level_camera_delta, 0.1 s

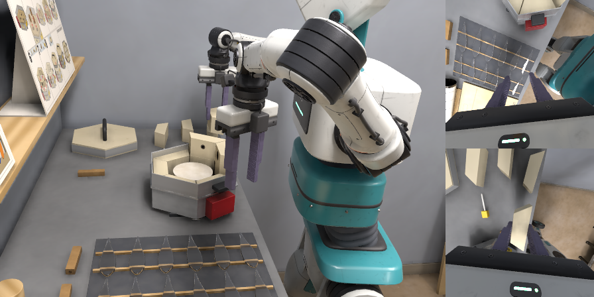R 7 471 1349, 0 100 0, 99 0 16, 39. L 69 416 796, 0 100 0, 77 0 64, 53. Base. Camera 1493, 3 40 92, 100 -7 0

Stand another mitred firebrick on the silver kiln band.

R500459460501514499490 L500500500 B500500500
